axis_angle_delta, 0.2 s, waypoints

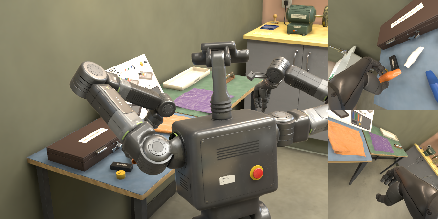R 402 -380 156, 0 0 -100, 99 -17 0, 36, tips 15 21 125, 21 72 125, 4 73 125, -12 73 122, -27 75 109. L 355 183 76, -12 6 -99, -39 -92 -1, 19, tips 15 -31 123, 22 -64 125, 6 -67 125, -10 -43 56, -22 -41 51. Base. Camera -1080 633 862, 86 -34 -37, -37 -93 -2

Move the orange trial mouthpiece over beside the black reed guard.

right position: 0.0 0.0 0.0; thumb: 0.0 0.0 0.0; index: 0.0 -0.1 0.0; ring: 0.0 0.0 0.0; little: 0.0 0.0 0.0
left position: -1.8 -1.6 -3.8; rotation: -0.61 0.77 0.17 0.7; gripper: 0.4; thumb: 0.2 -3.4 -1.6; index: -0.2 1.8 -0.7; middle: 0.0 1.9 -0.8; ring: 0.0 0.0 0.0; little: 0.0 0.0 0.0
base: 0.0 0.0 0.0
